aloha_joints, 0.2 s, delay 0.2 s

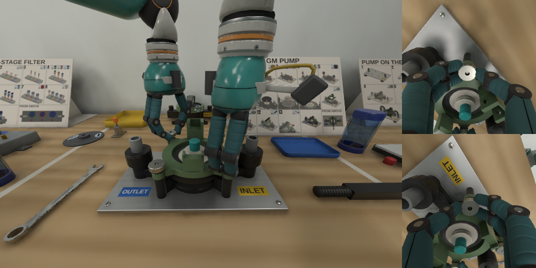R joints 97 44 -82 113 -89 80 118, 380 -48 84, 1 1 -100, -87 50 0, 16, tips 0 -17 145, 12 15 146, -12 16 146. L joints 98 42 -84 86 -83 80 20, 498 71 84, 0 -1 -100, 72 -69 0, 17, tips 0 17 145, 12 -17 146, -12 -17 146. Torso joints 479. Base. Head 0 25. Camera 200 0 216, 91 0 -42, 0 -100 0
[1.703, 0.725, -1.467, 1.500, -1.457, 1.389, 0.345, 0.14, 0.000, 0.017, 0.145, 0.012, -0.017, 0.146, -0.012, -0.017, 0.146, 1.685, 0.776, -1.430, 1.966, -1.553, 1.395, 2.057, 0.13, 0.000, -0.017, 0.145, 0.012, 0.015, 0.146, -0.012, 0.016, 0.146, 0.479, 0.000, 0.000, 0.000, 0.000, 0.438]

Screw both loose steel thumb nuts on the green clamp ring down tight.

[1.704, 0.724, -1.469, 1.497, -1.460, 1.388, 0.459, 0.18, 0.000, 0.019, 0.145, 0.012, -0.021, 0.146, -0.012, -0.019, 0.146, 1.693, 0.782, -1.439, 1.970, -1.548, 1.381, 1.937, 0.19, 0.000, -0.022, 0.145, 0.012, 0.019, 0.146, -0.012, 0.020, 0.146, 0.479, 0.000, 0.000, 0.000, 0.002, 0.437]
